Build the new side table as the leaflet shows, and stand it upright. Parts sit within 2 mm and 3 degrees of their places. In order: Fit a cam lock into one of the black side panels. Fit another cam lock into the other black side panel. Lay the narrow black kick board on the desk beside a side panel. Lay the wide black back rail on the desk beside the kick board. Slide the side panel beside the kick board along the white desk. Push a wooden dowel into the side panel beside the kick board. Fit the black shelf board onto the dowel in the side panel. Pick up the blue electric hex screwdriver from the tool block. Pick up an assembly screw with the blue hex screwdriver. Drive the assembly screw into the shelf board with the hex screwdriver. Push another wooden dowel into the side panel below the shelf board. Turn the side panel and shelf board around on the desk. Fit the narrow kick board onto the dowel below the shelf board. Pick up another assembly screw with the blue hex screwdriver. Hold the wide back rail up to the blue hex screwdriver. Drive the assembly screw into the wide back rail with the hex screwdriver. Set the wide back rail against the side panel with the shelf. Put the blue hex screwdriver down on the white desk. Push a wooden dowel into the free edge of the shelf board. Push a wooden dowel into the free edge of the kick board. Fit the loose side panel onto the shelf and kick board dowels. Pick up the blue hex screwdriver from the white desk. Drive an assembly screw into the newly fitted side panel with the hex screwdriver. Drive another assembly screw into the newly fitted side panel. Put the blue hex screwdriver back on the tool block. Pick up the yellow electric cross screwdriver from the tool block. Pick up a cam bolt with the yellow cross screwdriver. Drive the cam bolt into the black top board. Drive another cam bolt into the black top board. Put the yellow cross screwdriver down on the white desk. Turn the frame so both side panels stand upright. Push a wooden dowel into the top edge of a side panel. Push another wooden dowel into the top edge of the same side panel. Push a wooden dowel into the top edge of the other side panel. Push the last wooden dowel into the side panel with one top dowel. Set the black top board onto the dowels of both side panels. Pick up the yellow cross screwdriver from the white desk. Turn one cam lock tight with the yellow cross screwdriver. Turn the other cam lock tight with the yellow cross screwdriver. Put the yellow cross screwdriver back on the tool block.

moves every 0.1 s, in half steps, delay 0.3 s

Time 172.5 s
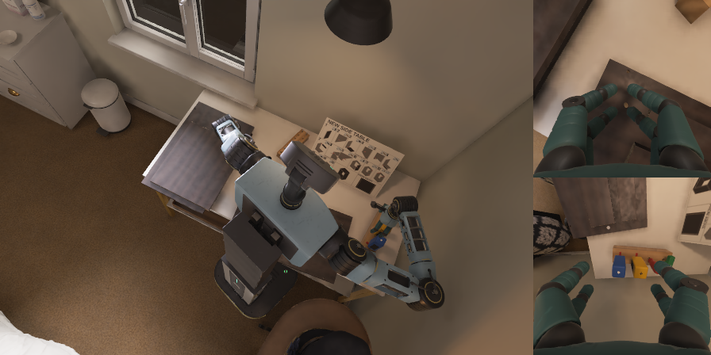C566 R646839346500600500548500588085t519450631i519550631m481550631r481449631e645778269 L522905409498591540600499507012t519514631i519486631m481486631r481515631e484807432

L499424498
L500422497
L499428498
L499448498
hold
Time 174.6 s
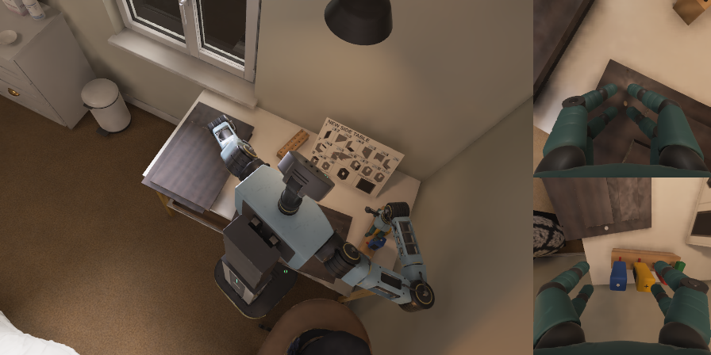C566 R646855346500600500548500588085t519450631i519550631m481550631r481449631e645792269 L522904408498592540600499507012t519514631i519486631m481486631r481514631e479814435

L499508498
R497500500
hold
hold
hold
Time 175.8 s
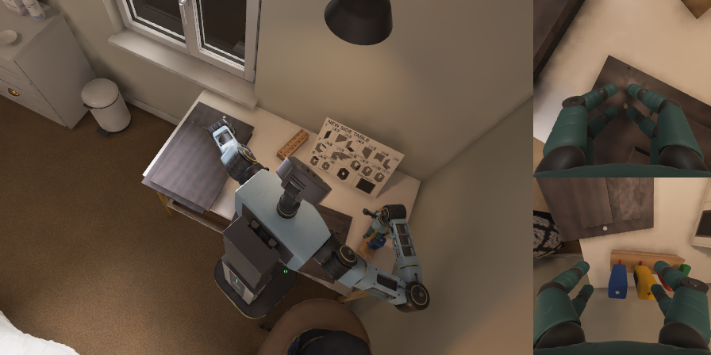C566 R646861346500600500548500588085t519450631i519550631m481550631r481449631e645800269 L522909408498591540599497510012t519514631i519486631m481486631r481514631e478822435

L497458552519408466500e450504469
L483452567526400463500e443498467
L469444578532396460500e442492465
L455438587538396461500e442484468
L445434593542398462500e446480470
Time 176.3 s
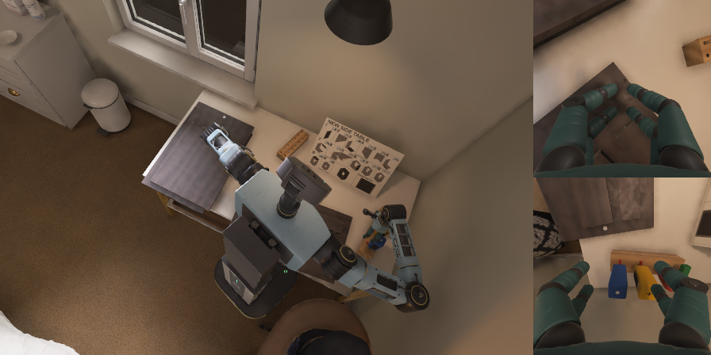C566 R646861346500600500548500588085t519450631i519550631m481550631r481449631e645800269 L524904413495590544586481547012t519514631i519486631m481486631r481514631e471823431

L439430593546404464500e451476473
L437430587547414469500e458474478
L440432574547428471500e463474481
L448438562542440478500e473480486
L458448546534454482500e480484488
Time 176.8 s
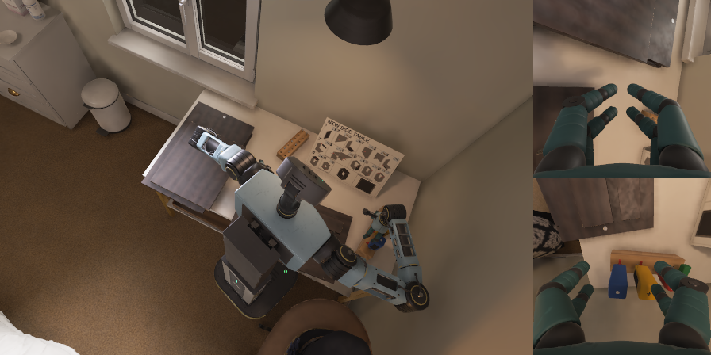C566 R646861346500600500548500588085t519450631i519550631m481550631r481449631e645800269 L515891432480580557519446582012t519514631i519486631m481486631r481514631e459819424

L470462533525468487500e486488493
L481478518
L491490508509492498500
hold
hold
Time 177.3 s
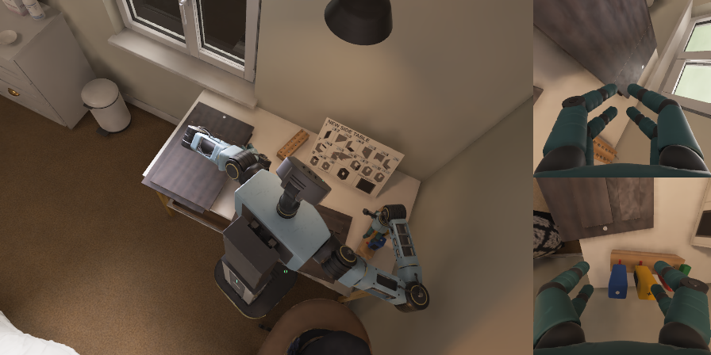C566 R646861346500600500548500588085t519450631i519550631m481550631r481449631e645800269 L505879444467568565477427564012t519514631i519486631m481486631r481514631e453814422

hold
hold
hold
L498500501502498499500
L505502512502490490500
L513506531508474475500
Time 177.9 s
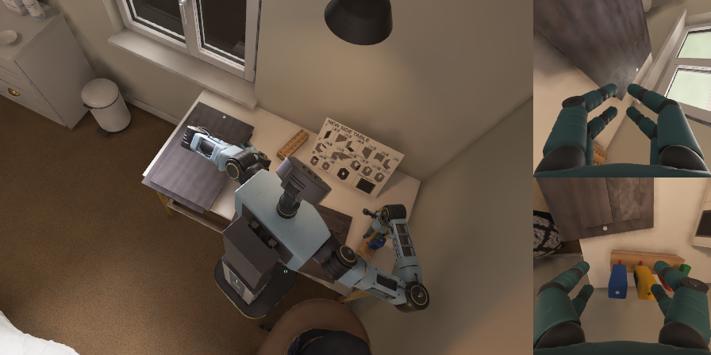C566 R646861346500600500548500588085t519450631i519550631m481550631r481449631e645800269 L504877445465566567474425561012t519514631i519486631m481486631r481514631e453814422

L522508554514452454500
L530510582519428432500e508542475
L529508606525402411500e511554467
L519508628528378393500e516564460
L498506640528354378500e521568454
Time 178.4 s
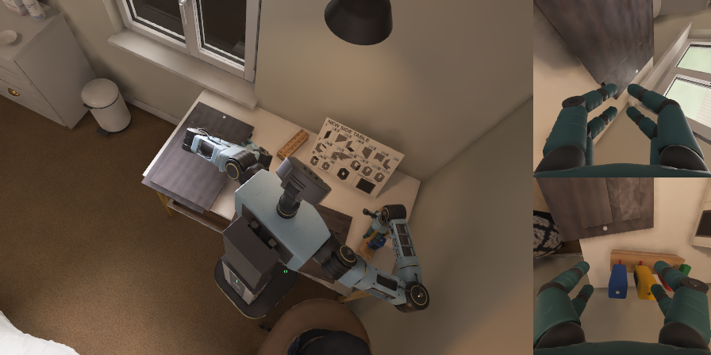C566 R646861346500600500548500588085t519450631i519550631m481550631r481449631e645800269 L506879451464568564453428551012t519514631i519486631m481486631r481514631e453816421

L470506645526332366500e526572447
L438510638524316360500e531572440
L406520621520304358500e535570436
L381532595514298361500e538566434
L364548565508300366500e540560433
